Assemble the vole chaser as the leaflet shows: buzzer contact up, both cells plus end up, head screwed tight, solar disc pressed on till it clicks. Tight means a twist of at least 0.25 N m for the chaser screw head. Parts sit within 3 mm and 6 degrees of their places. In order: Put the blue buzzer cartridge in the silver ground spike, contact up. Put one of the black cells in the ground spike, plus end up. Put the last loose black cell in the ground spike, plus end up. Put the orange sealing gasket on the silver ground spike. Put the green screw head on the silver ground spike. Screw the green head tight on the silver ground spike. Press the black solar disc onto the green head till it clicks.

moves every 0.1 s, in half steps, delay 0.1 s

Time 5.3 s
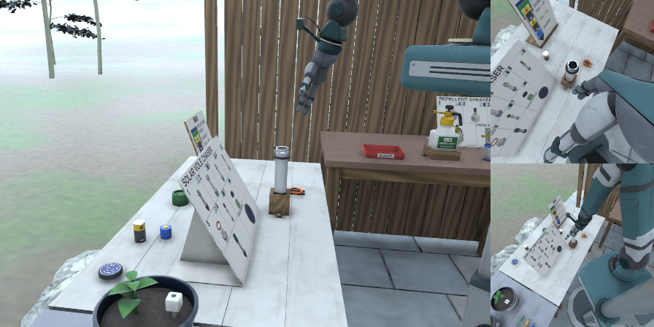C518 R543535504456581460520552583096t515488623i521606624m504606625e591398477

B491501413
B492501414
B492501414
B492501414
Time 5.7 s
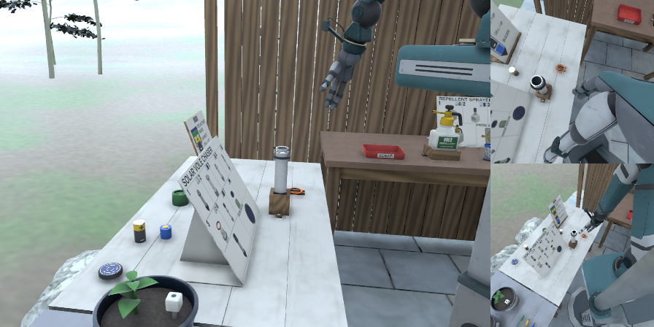C518 R565535522447581473541552575096t515488623i521606624m504606625e604398484

B492501414
B492501415
B492501416
B492501419
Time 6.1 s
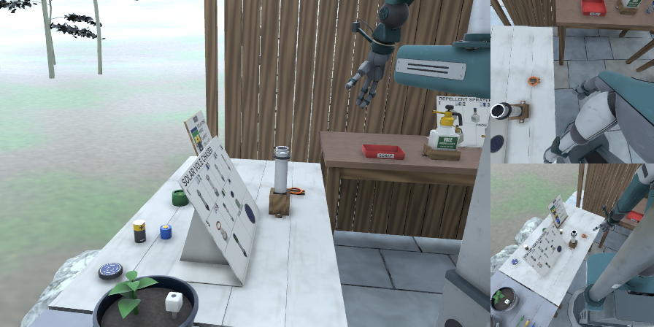C518 R590535533442581488559552562096t515488623i521606624m504606625e618398487

B492501421
B492501423
B493501425
B493501428
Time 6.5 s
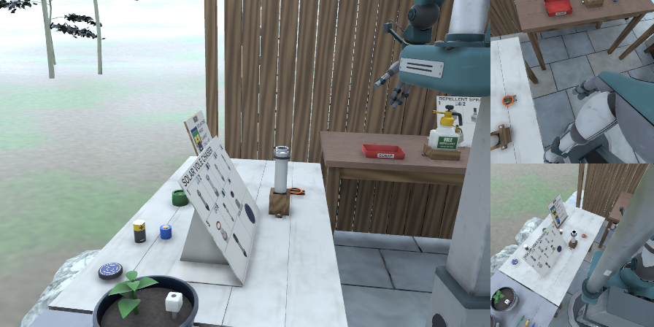C518 R614535538441581501572552547096t515488623i521606624m504606625e631398486

B494501432
B494501436
B494501439
B495501443
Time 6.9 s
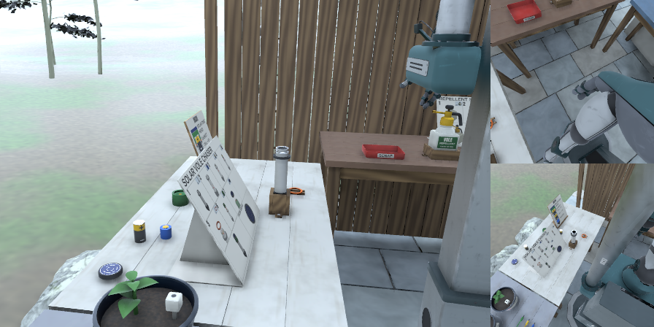C518 R635535537442581513579552532096t515488623i521606624m504606625e642398483

B495501447
R500500500 B496501452
B496501457
B497501462
